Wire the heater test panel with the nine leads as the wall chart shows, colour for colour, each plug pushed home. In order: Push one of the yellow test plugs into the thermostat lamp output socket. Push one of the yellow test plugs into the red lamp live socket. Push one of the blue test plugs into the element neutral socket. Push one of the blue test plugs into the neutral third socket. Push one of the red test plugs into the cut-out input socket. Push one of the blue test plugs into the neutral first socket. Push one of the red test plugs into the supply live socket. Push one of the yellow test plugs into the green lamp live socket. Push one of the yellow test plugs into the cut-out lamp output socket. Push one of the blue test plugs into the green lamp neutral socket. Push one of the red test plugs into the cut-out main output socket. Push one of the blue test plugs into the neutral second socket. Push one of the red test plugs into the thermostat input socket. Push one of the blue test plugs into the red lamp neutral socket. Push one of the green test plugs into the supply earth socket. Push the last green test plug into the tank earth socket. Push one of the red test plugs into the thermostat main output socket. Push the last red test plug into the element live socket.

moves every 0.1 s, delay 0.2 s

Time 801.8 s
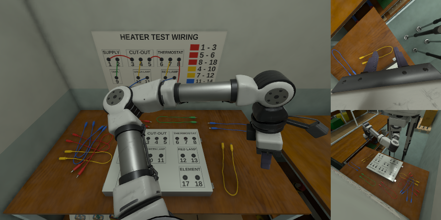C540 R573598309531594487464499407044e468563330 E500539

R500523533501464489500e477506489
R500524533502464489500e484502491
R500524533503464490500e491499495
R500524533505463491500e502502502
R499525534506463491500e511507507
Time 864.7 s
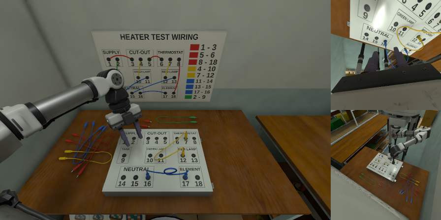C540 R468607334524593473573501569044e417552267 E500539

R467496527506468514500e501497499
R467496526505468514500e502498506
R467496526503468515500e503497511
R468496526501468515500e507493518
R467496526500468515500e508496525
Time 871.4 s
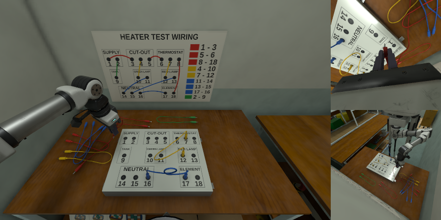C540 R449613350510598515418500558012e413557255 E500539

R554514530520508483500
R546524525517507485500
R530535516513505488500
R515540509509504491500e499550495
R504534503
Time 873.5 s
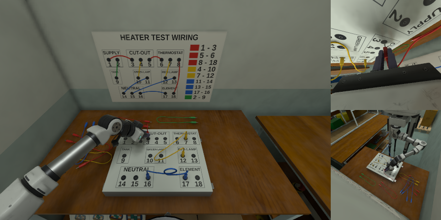C540 R478637365546576545429501571012e410593258 E500539

R500505500
R499506500
R499507500
R499508500
R499508500
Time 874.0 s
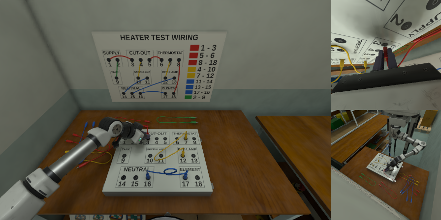C540 R478639366546576546429501571012e410595257 E500539

R499508500
R499510501
R499512501498500501500
R499512501
R499512500
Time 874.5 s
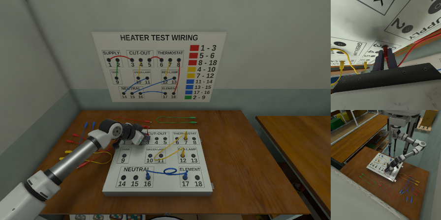C540 R478641366547575546429501571012e411596257 E500539

hold
R499513501
R500502501499500501500
hold
hold
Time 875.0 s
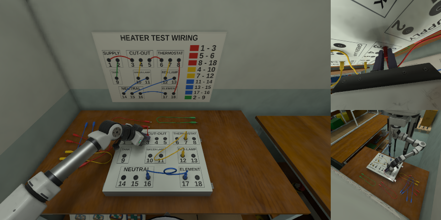C540 R477641366548574547429501571012e411597257 E500539

hold
hold
hold
R500501500500500500500
hold
hold
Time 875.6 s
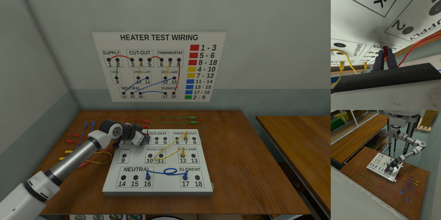C540 R478641365547575546429501571012e411597257 E500539

hold
R500500500
hold
hold
hold
R500500500500500500517
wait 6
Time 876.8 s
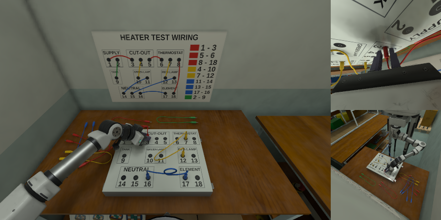C540 R478641365547575546429501571028e411597256 E500539

hold
R494491494498500502500
R488479489
R486464487497506504500
R488455489494514507500
R490452495491523512500
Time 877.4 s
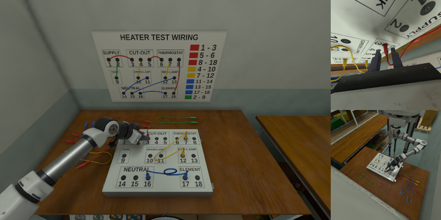C540 R475635362546577545430501571029e410593254 E500539

R490454500490530516515
R482463506491533518500
R473472510493533519500
R466483513495533520500
R463491514498533521500
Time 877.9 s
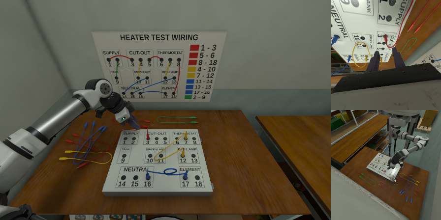C540 R466614362538592513468500595042e412573268 E500539

R462497514500533522500
R461500514502533522500
R462501514505533521500
R463502514508533520500
R463504514510533520500
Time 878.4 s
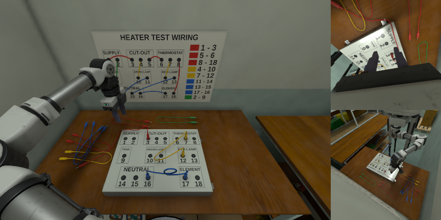C540 R447610369504600499526500597044e419562283 E500539

R464506514512533519500
R465509513514533517500
R466512513516532515500
R466515512517532512500
R467518512518533510500
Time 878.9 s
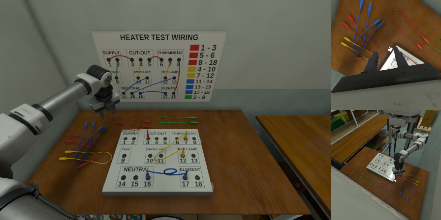C540 R429613375479595524576500565044e416561276 E500539

R467522512520533508500
R469525511521532506500
R470526510520530503500
R473527508518527501500
R480525506514520500500
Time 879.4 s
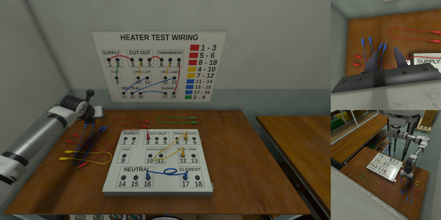C540 R413624382492577563599500513044e410580256 E500539

R488522503510513500500
R495515502505507500500
R498510500502502500500
hold
hold
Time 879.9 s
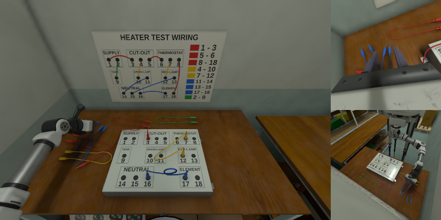C540 R406635384511565575599500485044e411601250 E500539

hold
R503510506499503500476
R505522512498505500500
R507538518498507500500
R506545520498508500500
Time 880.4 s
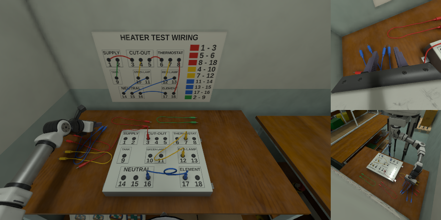C540 R407638385513565575599500483044e411602251 E500539

R506538515498508501500
R503524508499505501500
R501511503499502501500
R501506501
R500503501500500500500
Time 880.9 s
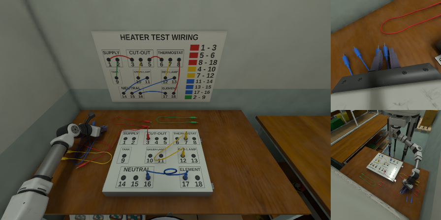C540 R409655392521567571596500472020e415610261 E500539

hold
hold
R500500500500500500480
hold
hold
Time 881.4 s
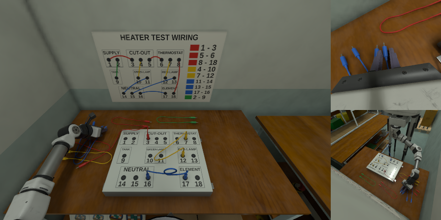C540 R409656392521568571596499472020e415611262 E500539

hold
hold
hold
hold
hold
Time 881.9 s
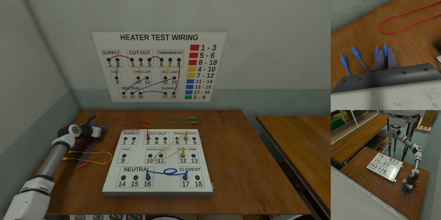C540 R409656392521568571596500472012e415611262 E500539

hold
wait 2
R500485500
R500468500498500500500
R501452499493501502500
R503445499488503504500
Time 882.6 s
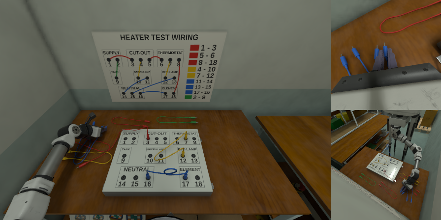C540 R410654392521568571596499472012e415610262 E500539

R506440495483503505500
R510441488481503505500
R518448475480503506500
R525458463479504507500
R529466456478504508500
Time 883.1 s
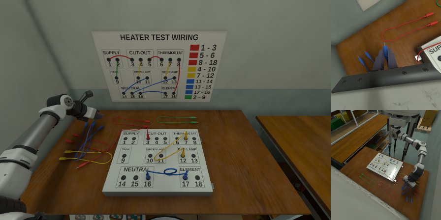C540 R411626390518583553595499469012e412585269 E500539

R531469453477504508500
R532473451477504508500
R533478449477504508500
R533486447476504509500
R534492445476504509500
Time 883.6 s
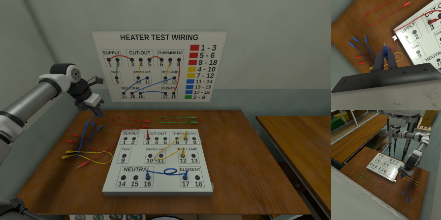C540 R425607368507598518593500463012e414560268 E500539

R535498444477503509500
R535501443477503510500e505489503
R535503443477503510500e503497506
R535506445478504509500
R532517449479503509500
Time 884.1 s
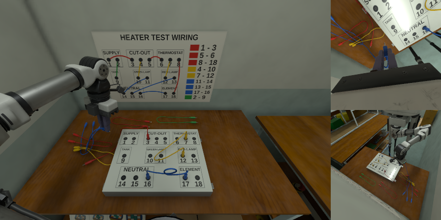C540 R442603340490597479591500458012e419547267 E500539

R528530455481503509500
R519543469483502508500e507505528
R511549484486502507500e507512535
R504548494490501505500
R501543498494501503500
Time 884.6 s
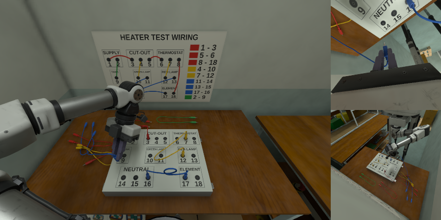C540 R457613317472581449588500452012e422545275 E500539

R500532499497501501500
R500521500
R500510500
hold
hold
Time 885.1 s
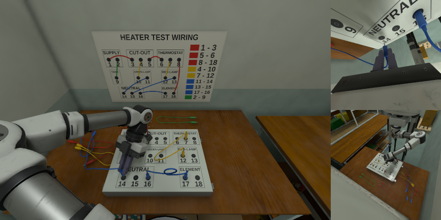C540 R458633315467573441587499451012e423555286 E500539

hold
R499500501
R496501501501500501500
R496502500
R497503500501500501500
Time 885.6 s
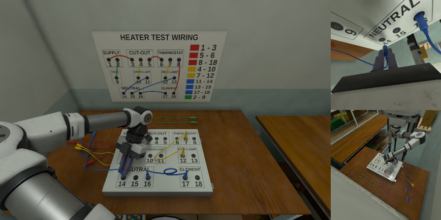C540 R458634315467574441587499450012e423555286 E500539

R499505500
R500506500
R500506500
R500505500
R500505500
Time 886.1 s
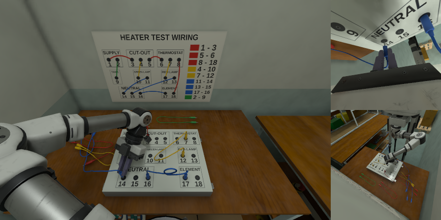C540 R457636315466574442587501451012e422556286 E500539

R500505501
R500506501
R500507501
R500507500
R500509500
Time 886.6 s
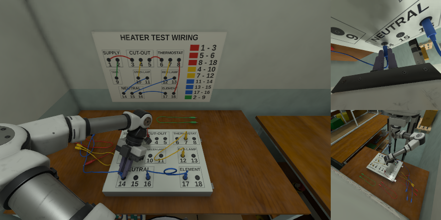C540 R457638315466573441587501450012e422557287 E500539

R500511500
R500512500
R499512500
R499512500
R500501501500500500500
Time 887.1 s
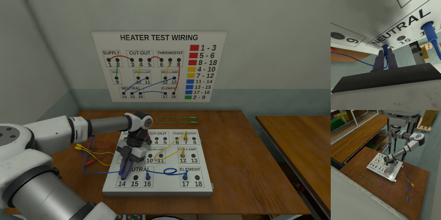C540 R457640316465573441587501450012e423559289 E500539

R499500500501500499500
hold
hold
hold
R500500500
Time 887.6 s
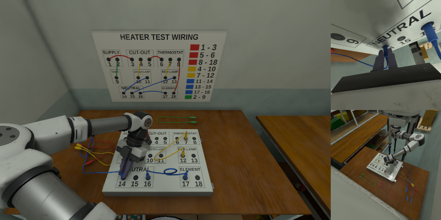C540 R457640316466573441587501451012e423558288 E500539

R500500499501500500517
hold
hold
hold
hold
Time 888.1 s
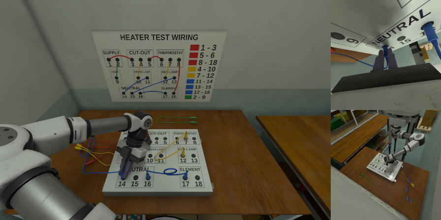C540 R457640315466574442587501450012e422558288 E500539

hold
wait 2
R504490507500500499500
R508479514500499498500
R509465517503494498500
R507457514506487497500
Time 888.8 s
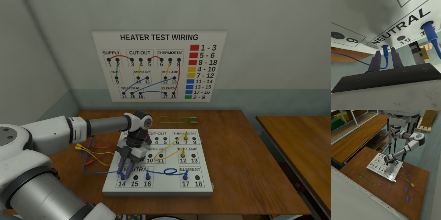C540 R457638316466574442587501451029e423558288 E500539

R502453509512479495500
R496456506516472495515
R486464508518468496500e486491450
R476473512518467498500e483505452
R468483515519468500500e486507455
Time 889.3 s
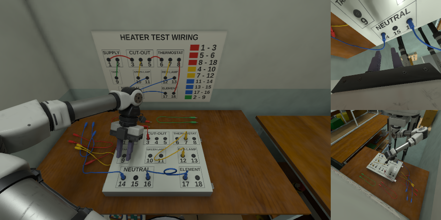C540 R459618323487584448597501476029e422547277 E500539

R465490516519468502500e491504459
R465496515518468504500e491512464
R465498515517468507500e493512468
R465500515516468509500e496506472
R465499515516468511500e496509476
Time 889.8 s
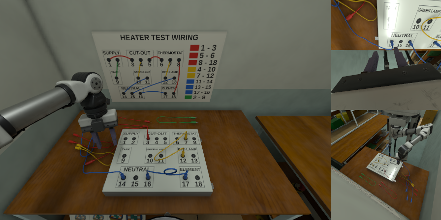C540 R444609330508597478594500534044e416549255 E500539

R466499514515468513500e498505483
R466500514513469514500e499505490
R466500514511469515500e500501499
R468503513509468516500e500500507
R473511511507468518500e498505516
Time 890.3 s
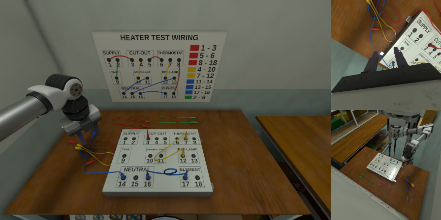C540 R426609337491599506560500580044e415553245 E500539

R479520508505468519500e498507524
R487530504503468519500
R494536501501468519500
R499540499498468519500
R500540499496468519500e509508558
